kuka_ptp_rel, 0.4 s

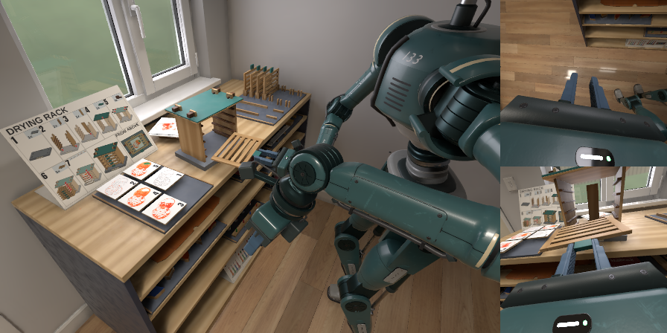R joints 29 22 -86 89 -58 -91 -78, 478 -115 71, 96 -28 1, -28 -95 10, 31. L joints 102 93 -105 125 -106 67 5, 404 399 228, 42 0 -91, -46 -87 -21, 24. Torso joints 479. Base. Camera 349 721 654, 16 -79 -60, -98 -18 -2

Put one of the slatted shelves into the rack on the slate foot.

R: PTP_REL {A1 -0.47, A2 -11.15, A3 5.29, A4 -14.58, A5 1.26, A6 -4.93, A7 5.44}
R: GRIP(0.1)
